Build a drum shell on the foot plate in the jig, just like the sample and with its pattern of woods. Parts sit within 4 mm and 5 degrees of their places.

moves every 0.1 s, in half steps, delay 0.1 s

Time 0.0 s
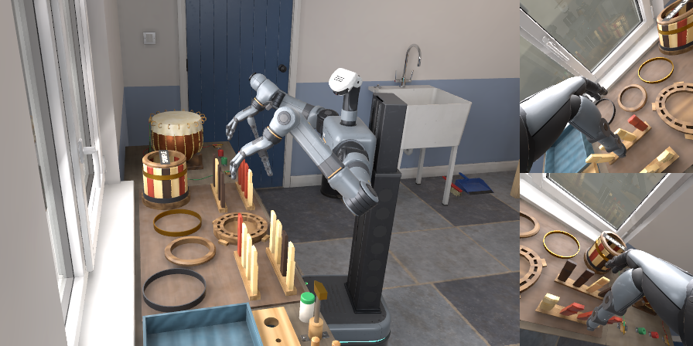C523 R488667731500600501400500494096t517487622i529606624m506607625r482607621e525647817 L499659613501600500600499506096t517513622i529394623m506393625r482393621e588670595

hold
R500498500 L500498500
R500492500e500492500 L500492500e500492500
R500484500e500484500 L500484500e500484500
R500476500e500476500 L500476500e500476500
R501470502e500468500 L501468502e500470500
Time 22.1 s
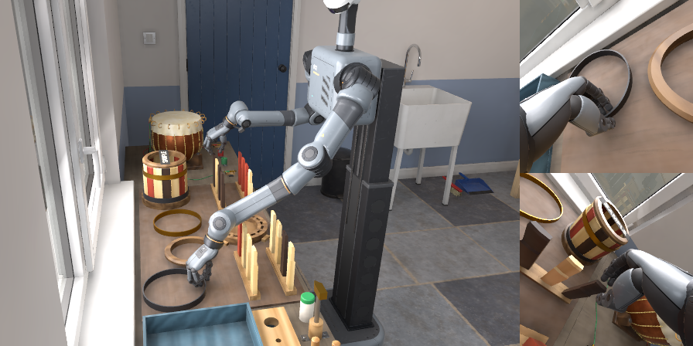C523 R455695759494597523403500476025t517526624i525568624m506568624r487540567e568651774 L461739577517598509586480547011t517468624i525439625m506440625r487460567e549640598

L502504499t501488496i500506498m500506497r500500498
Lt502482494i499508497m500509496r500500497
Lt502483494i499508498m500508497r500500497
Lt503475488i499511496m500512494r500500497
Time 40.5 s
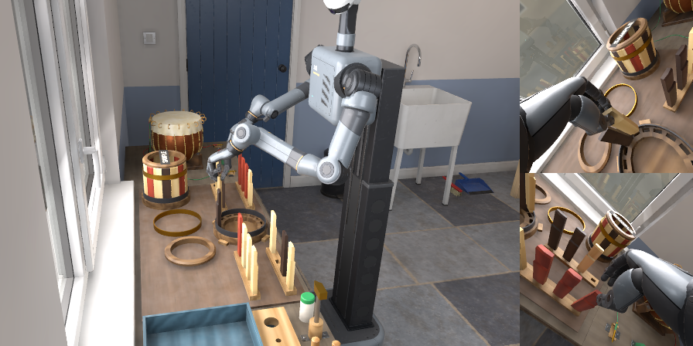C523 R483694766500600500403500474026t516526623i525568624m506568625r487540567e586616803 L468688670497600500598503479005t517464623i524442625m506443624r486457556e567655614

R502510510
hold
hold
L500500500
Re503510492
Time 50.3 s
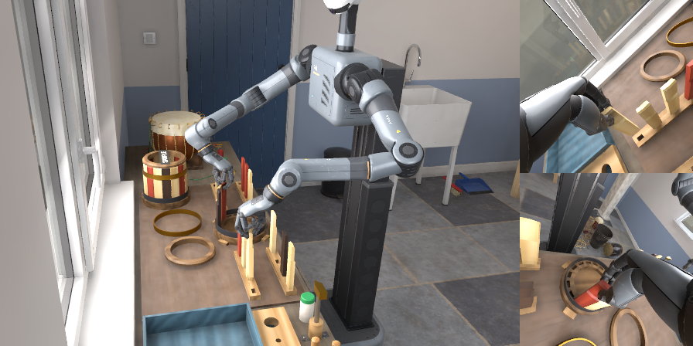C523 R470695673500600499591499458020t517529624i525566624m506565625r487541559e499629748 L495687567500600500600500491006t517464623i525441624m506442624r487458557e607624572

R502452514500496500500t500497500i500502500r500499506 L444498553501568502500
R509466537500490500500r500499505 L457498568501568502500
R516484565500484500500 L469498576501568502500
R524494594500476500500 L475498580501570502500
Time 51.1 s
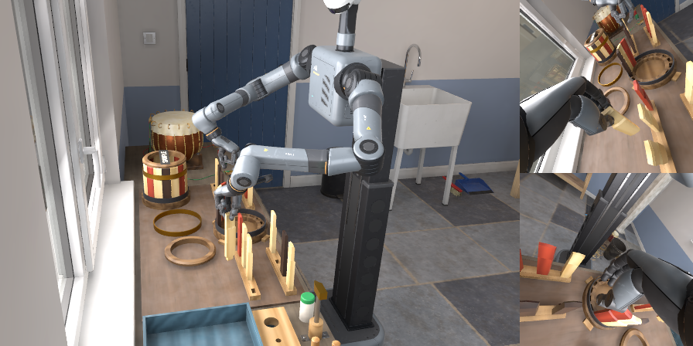C523 R478688706499600499599501486026t516526624i525568624m506568624r487540566e505623775 L481687597500600501542501409005t517464623i525441624m506442624r487458557e576625571

R529500622502468499500 L484500580503568501500
R531506621502468499500 L484500580501568502500
R530512620502468499500 L484500582500568500500
R527522612502470499500 L487498583500568500500
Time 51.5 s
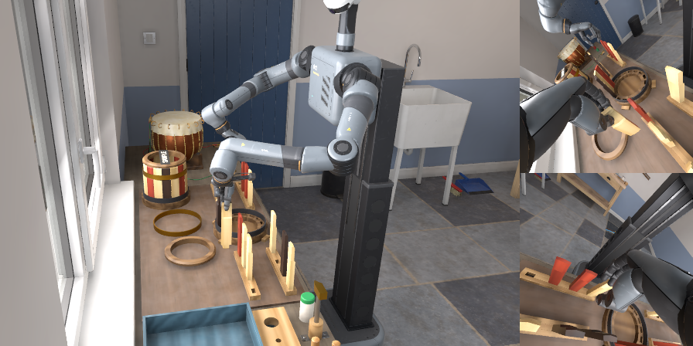C523 R483689729499600499600501507026t516526624i525568624m506568624r487540566e514615790 L478687613500600502498502400005t517464623i525441624m506442624r487458557e558627578

R525530596500476500500 L489498583502568499500
R517526567500484500500 L489500583502566499500
R509516537502490499500 L491500582500566500500
R504508516 L491500577500566500500
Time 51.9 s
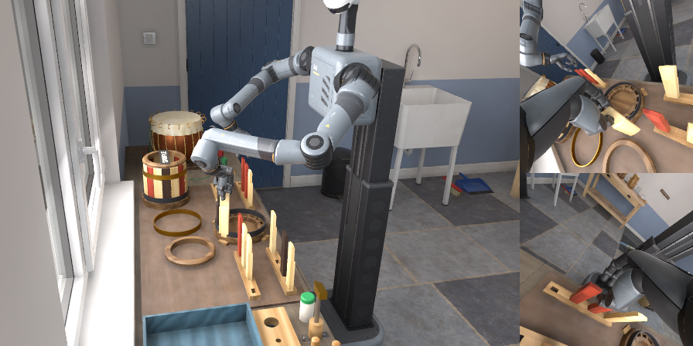C523 R488694747499600499597502523026t516526624i525568624m506568624r487540566e520610797 L476687631502600502449503414005t517464623i525441624m506442624r487458557e541626590

L491500573500562500500
L494502563500548500500
L497502549500534500500
L498500531500518500500
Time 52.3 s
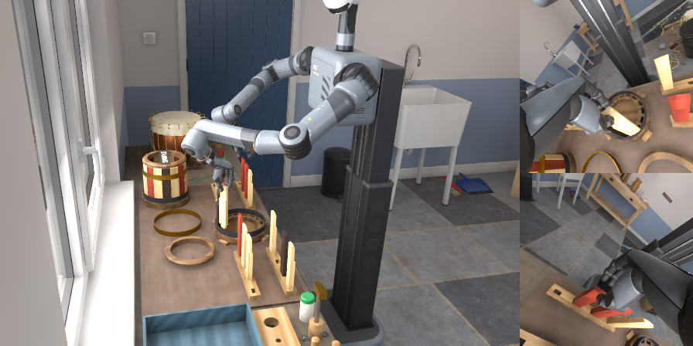C523 R488695748499600500597501524026t516526624i525568624m506568624r487540566e520610797 L474687645503600501419503442005t517464623i525441624m506442624r487458557e530624603

L499500518
L500500506
L501500502501500502500
hold
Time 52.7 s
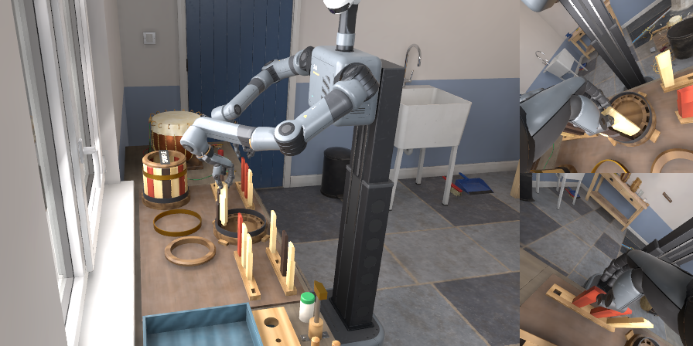C523 R488695748499600500597501524026t516526624i525568624m506568624r487540566e520610797 L474687649503600501416503446005t517464623i525441624m506442624r487458557e529624605

hold
R500506500t500501500i500498500m500498500 L500502504
R499514498498500501500t501506499 L498508510497502499500
R497522499t500502500i500499500 L496516512
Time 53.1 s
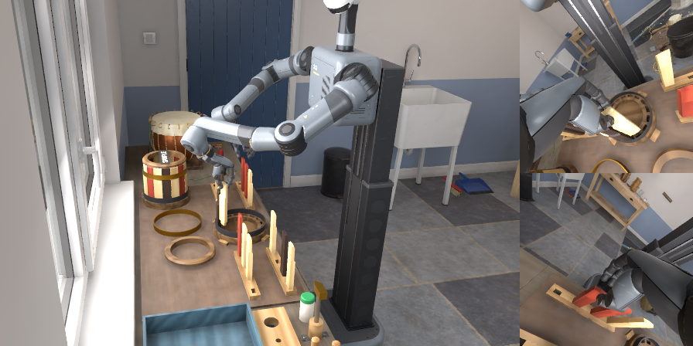C523 R488696748499600499597501524023t517527623i525567624m506567624r487540566e520611796 L473688650503600500415502447005t517464623i525441624m506442624r487458557e528624606

R498526501t500504500i500496500m500496500 L498520510497502499500
R500520500t500503500m500496500 L499520507498502501500
R502512499t500504500i500496500m500495500 L499518503
Rt500504500i500496500m500495500 L502514499
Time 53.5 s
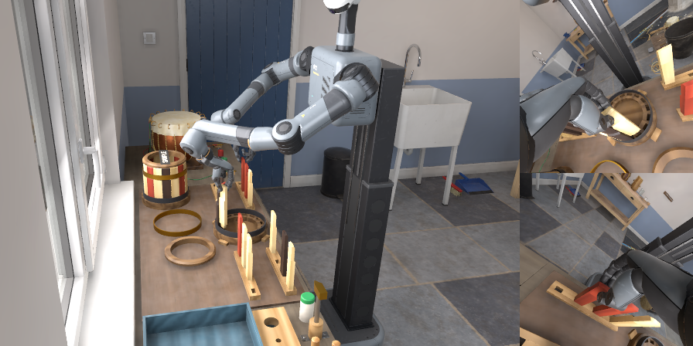C523 R488700748499600499597502524014t517532623i525563624m506562624r487540566e520614795 L473692651503600499415502448005t517464623i525441624m506442624r487458557e527625610

Ri500496500m500495500 L502510499
Rt500504500i500496500m500495500 L499506498
Rt500499500i500495500m500495500 L497502497
Rt500502499i500499499m500499499 L495502498
